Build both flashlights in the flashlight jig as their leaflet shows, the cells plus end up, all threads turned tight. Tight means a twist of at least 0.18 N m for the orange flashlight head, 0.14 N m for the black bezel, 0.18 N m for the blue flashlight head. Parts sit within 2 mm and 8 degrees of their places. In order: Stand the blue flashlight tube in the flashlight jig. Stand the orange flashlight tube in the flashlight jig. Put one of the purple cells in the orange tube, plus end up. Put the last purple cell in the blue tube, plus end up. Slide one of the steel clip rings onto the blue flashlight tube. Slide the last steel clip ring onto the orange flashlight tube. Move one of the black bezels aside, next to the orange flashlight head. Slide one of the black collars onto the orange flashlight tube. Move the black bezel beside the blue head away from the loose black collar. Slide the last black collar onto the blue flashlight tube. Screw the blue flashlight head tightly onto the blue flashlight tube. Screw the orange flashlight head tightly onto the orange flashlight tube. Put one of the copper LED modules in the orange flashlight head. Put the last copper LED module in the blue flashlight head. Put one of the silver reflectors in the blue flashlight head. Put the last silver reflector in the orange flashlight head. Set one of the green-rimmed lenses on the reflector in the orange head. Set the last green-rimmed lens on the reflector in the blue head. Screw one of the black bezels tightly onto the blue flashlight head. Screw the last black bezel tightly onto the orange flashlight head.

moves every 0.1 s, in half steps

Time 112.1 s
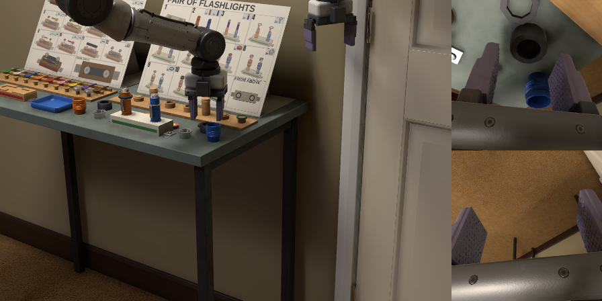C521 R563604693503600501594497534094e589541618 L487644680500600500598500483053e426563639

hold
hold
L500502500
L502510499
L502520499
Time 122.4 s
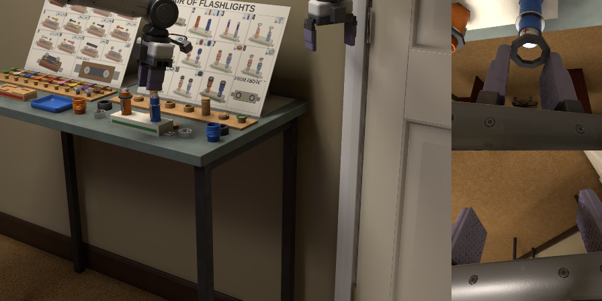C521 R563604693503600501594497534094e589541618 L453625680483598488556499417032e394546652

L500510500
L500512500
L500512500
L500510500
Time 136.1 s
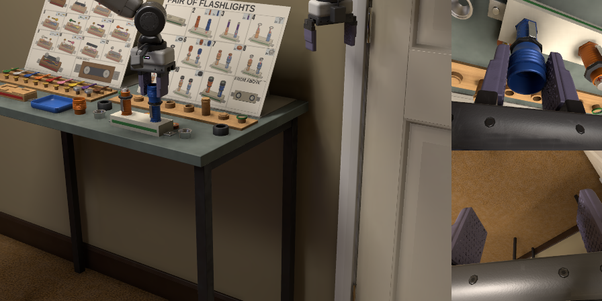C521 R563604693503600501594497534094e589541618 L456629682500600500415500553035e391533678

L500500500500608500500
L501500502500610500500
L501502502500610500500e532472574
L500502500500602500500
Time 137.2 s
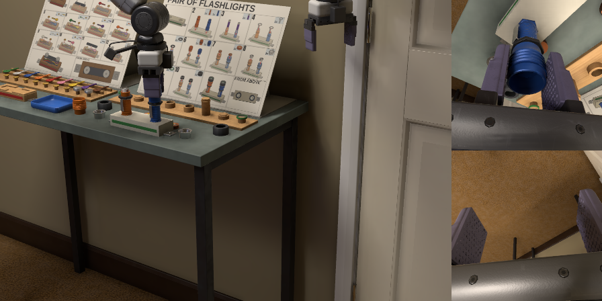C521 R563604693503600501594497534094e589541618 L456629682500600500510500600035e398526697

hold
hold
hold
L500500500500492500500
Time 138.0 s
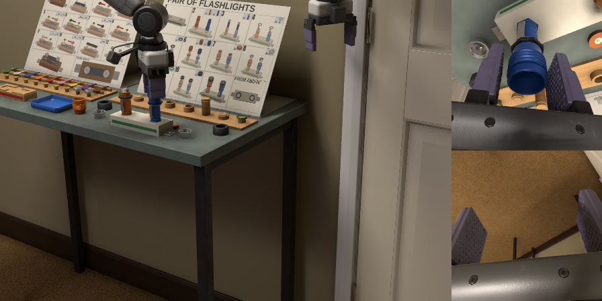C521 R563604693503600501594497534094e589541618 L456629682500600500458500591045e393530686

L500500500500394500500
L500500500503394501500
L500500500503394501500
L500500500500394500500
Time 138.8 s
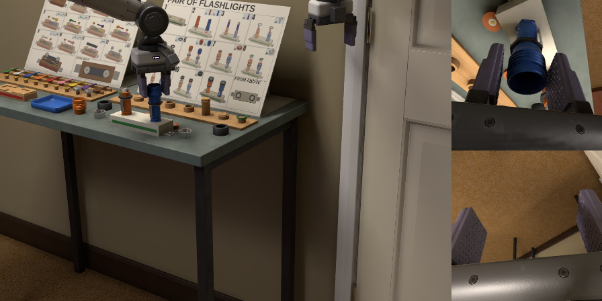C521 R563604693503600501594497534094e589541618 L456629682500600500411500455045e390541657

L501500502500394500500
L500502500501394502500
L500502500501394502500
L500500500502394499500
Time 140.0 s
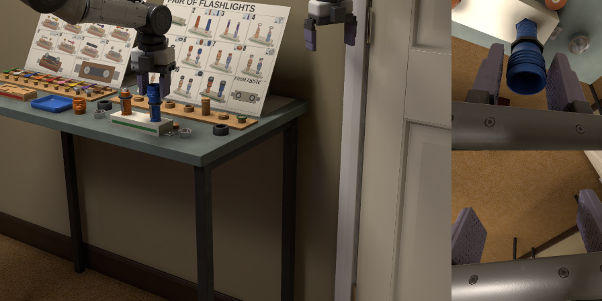C521 R563604693503600501594497534094e589541618 L456629682500600499597500474045e408554624

L500500500500396500500
L502500499500396500500
L500500500501394502500e564514457
L500500500501394502500
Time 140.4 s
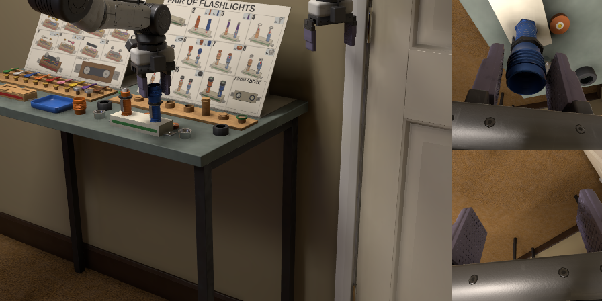C521 R563604693503600501594497534094e589541618 L456629682500600499586500551045e421557613

L500500500501394502500
L502500499500394500500
L502500499500394500500
L500500500501394502500e596504478
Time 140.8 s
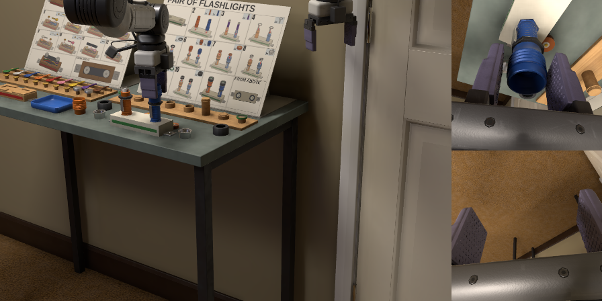C521 R563604693503600501594497534094e589541618 L456629682501600499523500597045e440559606

L501500502501394502500
L501500502503396501500
L503500501503394501500e608496502
L502500499500402500500
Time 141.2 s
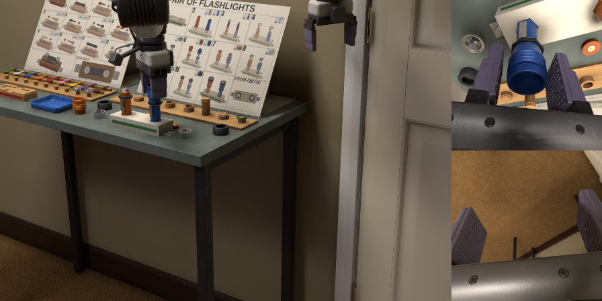C521 R563604693503600501594497534094e589541618 L456629682500600500446500584045e463559604

L501500502500438500500
hold
hold
hold
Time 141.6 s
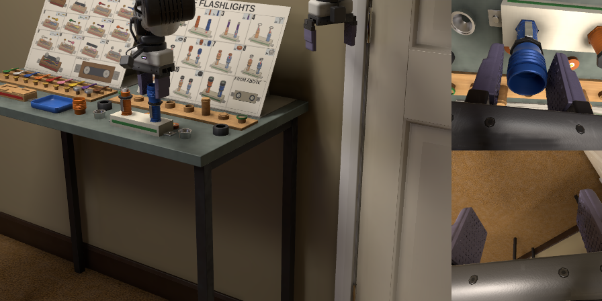C521 R563604693503600501594497534094e589541618 L456629682500600500425500566045e471558606

hold
hold
L500500500500500500460
L500500500500500500460
L500500500500500500460
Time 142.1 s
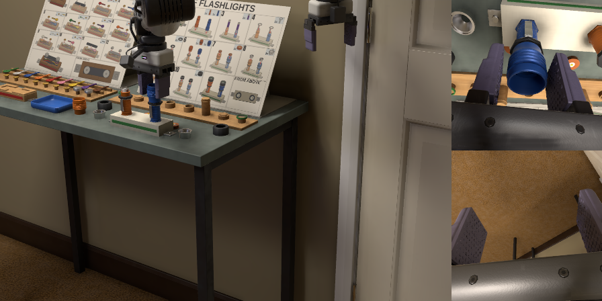C521 R563604693503600501594497534094e589541618 L456629682500600500425500566042e471558606

hold
L500500500500500500462
hold
L500500500500524500500
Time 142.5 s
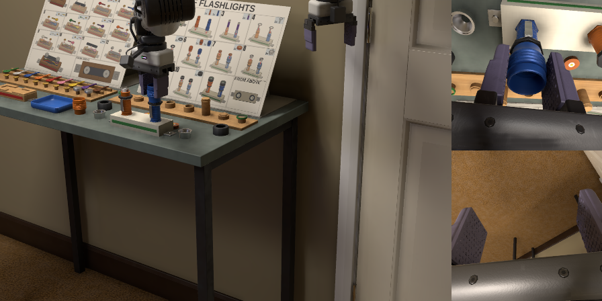C521 R563604694503600501594497534094e589541618 L456629682500600500426500568035e471558606

L500500500500566500500e429506489
L500500500500594500500
L500500500500604500500
L500500500500606500500e390502505
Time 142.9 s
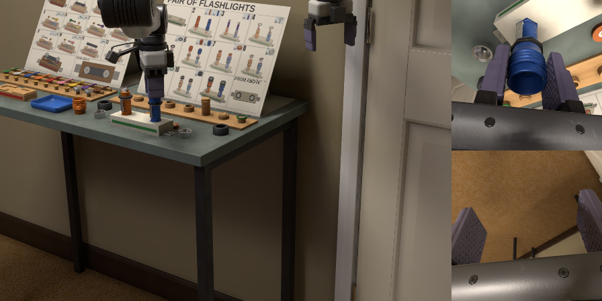C521 R563604693503600501594497534094e589541618 L456629682500600500487500599035e453559604

L500500500500604500500
L498500501500588500500
L498500501500560500500
L500500500500542500500
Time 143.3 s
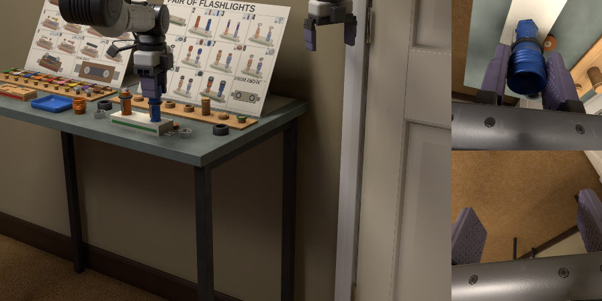C521 R563604694503600501594497534094e589541618 L456629682500600500543500590035e435559607

L500500500500536500500
L500500500500534500500e465496515
L500500500500534500500
L500500500500550500500
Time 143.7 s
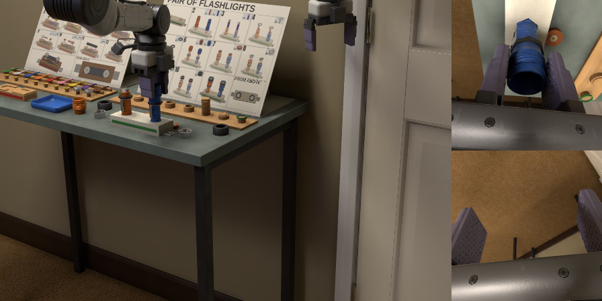C521 R563604693503600501594497534094e589541618 L456629682500600500567500575035e428558609

L500500500500578500500
L500500500498582501500
L500500500498560501500
L500500500500540500500
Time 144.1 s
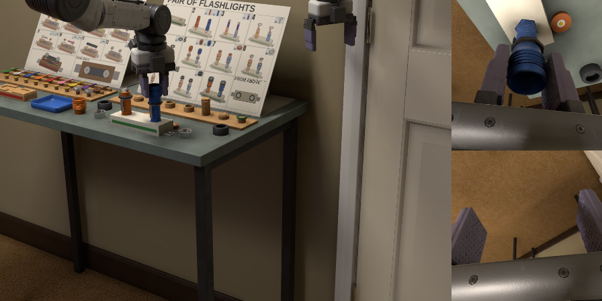C521 R563604694503600501594497534094e589541618 L456629682500600499595500532035e417556615

L500500500500534500500
L500500500500534500500
L500500500500536500500
L500500500500552500500
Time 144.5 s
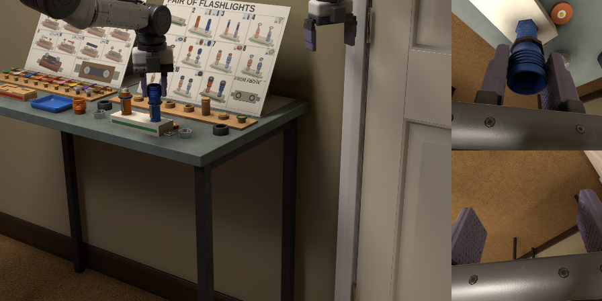C521 R563604693503600501594497534094e589541618 L456629682500600500600500505035e413555619

L500500500500578500500
L500500500500596500500
L500500500500604500500e452482555
L500500500500604500500
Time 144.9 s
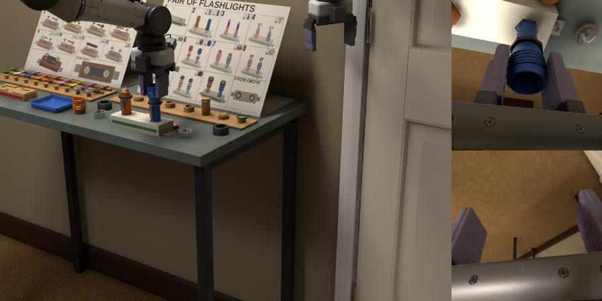C521 R563604693503600501594497534094e589541618 L456629682500600500578500437035e403552628

L500500500500604500500
L500500500500588500500
L500500500500562500500
L500500500501542502500
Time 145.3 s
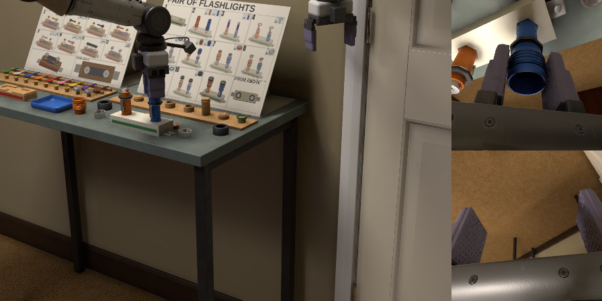C521 R563604694503600501594497534094e589541618 L456629682500600500531500405035e397549636

L500500500501536502500
L500500500500534500500
L500500500498534501500
L500500500500550500500
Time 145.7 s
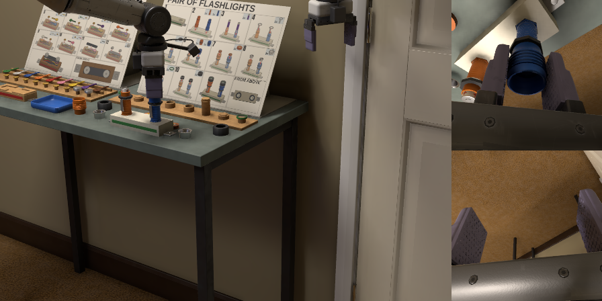C521 R563604694503600501594497534094e589541618 L456629682499600500504500400035e396548640

L500500500500578500500
L500500500500598500500
L500500500500604500500
L500500500500604500500
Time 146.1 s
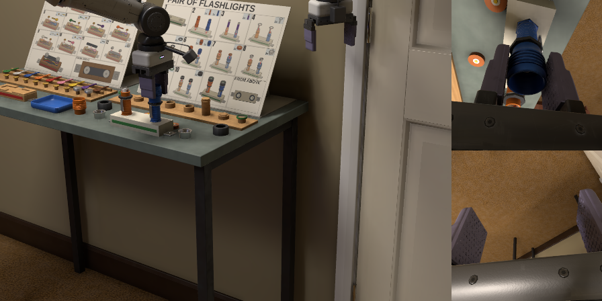C521 R563604694503600501594497534094e589541618 L456629682500600501437500423035e392544649

L500500500500604500500
L500500500500588500500
L500500500500562500500
L500500500501542502500
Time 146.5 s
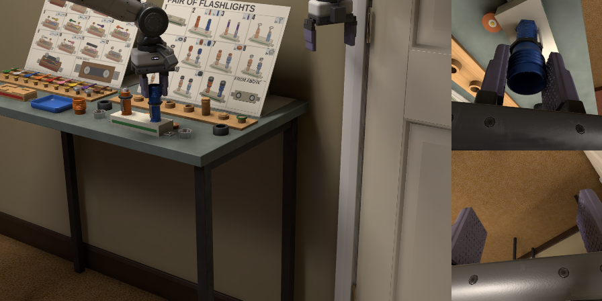C521 R563604694503600501594497534094e589541618 L456629682500600501405500470035e390541658

L500500500501534502500
L500500500500534500500
L500500500500534500500
L500500500500550500500
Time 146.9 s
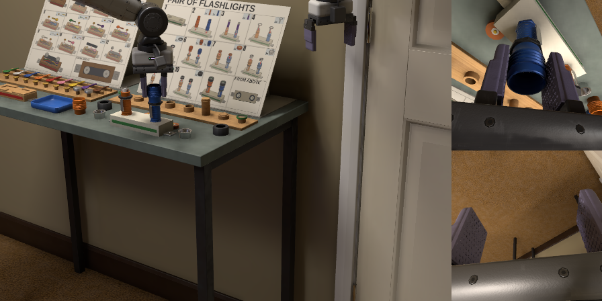C521 R563604693503600501594497534094e589541618 L456629682500600501400500497035e389539662

L500500500500578500500e500480554
L500500500500582500500
L500500500500560500500
L500500500500542500500
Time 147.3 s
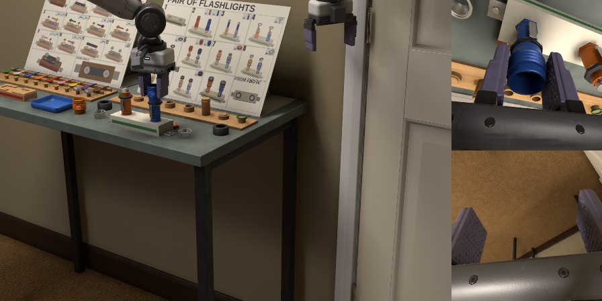C521 R563604694503600501594497534094e589541618 L456629682500600501411500546035e390536672

L500500500500536500500
L500500500500534500500
L500500500500534500500
L500500500500550500500
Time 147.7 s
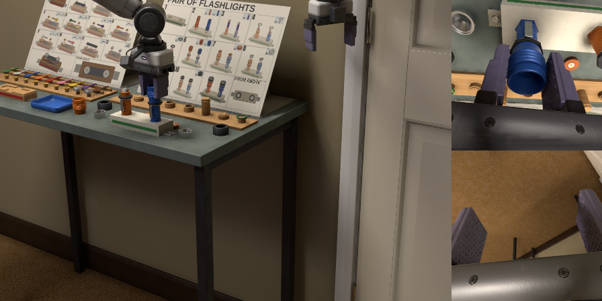C521 R563604693503600501594497534094e589541618 L456629682501600501428500569035e391534677

L500500500500578500500
L500500500501582502500
L500500500501560502500
L498500501500542500500
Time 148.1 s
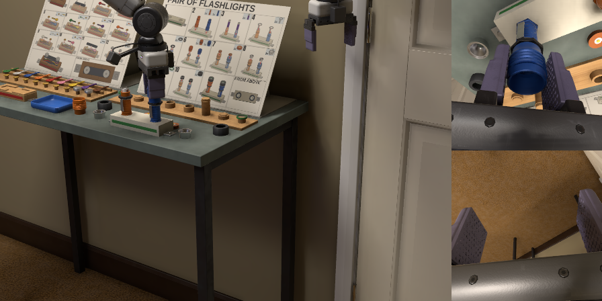C521 R563604693503600501594497534094e589541618 L456629682500600500471500596035e394530688

L498500501500534500500
L500500500501534502500
L500500500501534502500e513494521
L498500501500526500500
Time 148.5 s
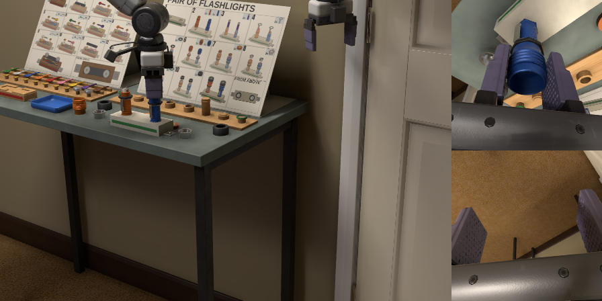C521 R563604693503600501594497534094e589541618 L456629682500600500496500600035e397528693

L498500501500512500500
hold
hold
L500500500500500500510
hold
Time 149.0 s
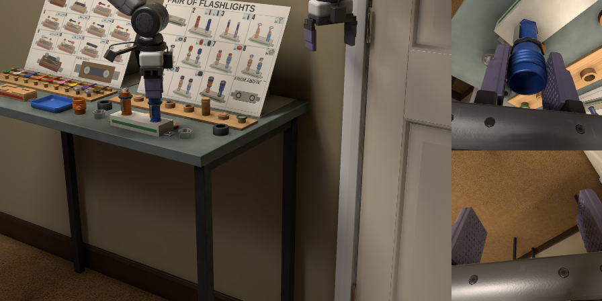C521 R563604694503600501594497534094e589541618 L456629682501600500499500600035e397527694

hold
hold
hold
hold
L500500500500476500500
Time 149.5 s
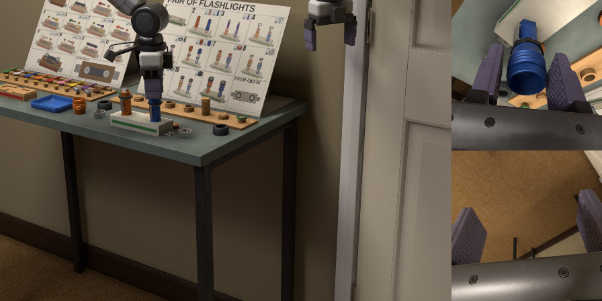C521 R563604693503600501594497534094e589541618 L456629682501600500499500600045e397527694

L500500500500432500500
L499502498500400500500
L499502498500390500500
L500500500500390500500
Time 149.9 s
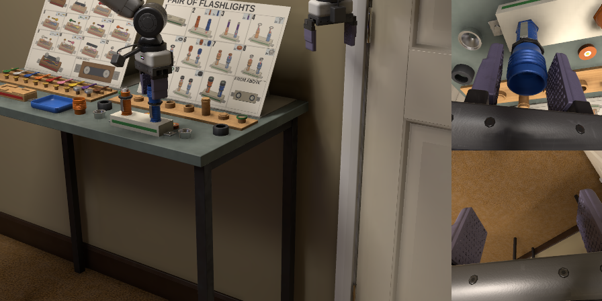C521 R563604693503600501594497534094e589541618 L456630682500600500439500579045e392532681

L500500500500390500500
L500500500500390500500
L500500500501390502500
L500500500503390501500
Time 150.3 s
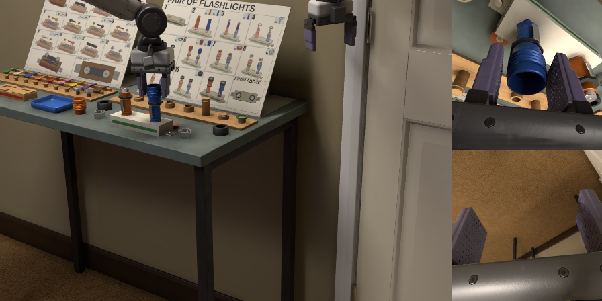C521 R563604693503600501594497534094e589541618 L456630682500600500400500508045e390538666

L500500500502390499500
L500500500500390500500
L500500500500390500500
L500500500503390501500
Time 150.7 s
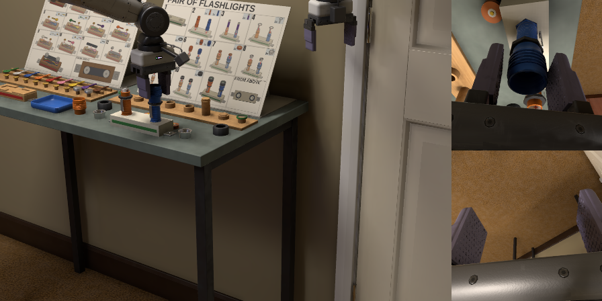C521 R563604694503600501594497534094e589541618 L456629682500600500427500432045e391543653

L499500498501390502500
L502500499500392500500
L501502502502392499500
L500502500502390499500
